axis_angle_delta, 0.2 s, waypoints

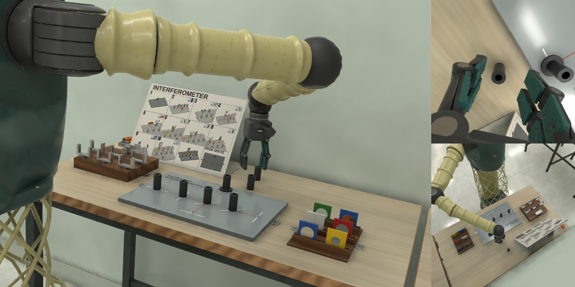R 827 -272 89, -1 0 -100, -69 72 0, 55. Base. Camera -590 -910 590, 84 47 -28, 51 -86 9

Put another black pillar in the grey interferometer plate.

position: 1.2 0.4 0.0; rotation: 0.02 -0.07 1.00 7.0
base: 0.0 0.0 0.0
